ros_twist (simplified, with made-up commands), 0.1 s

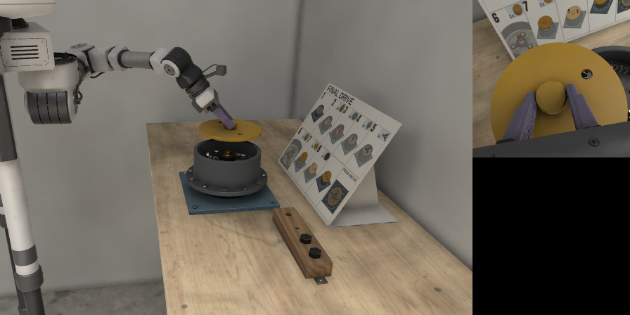R 704 -53 175, 60 -29 -75, -44 -90 0, 39. Base. Camera 67 -1140 574, 48 79 -37, 86 -51 4

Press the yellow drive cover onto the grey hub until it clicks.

twist: {linear: {x: -0.120, y: -0.180, z: -0.011}, angular: {x: 0.01, y: 0.00, z: -0.68}}
gripper: {position: 0.028}
cmd_vel: {linear: {x: 0.000, y: 0.000}, angular: {z: 0.00}}
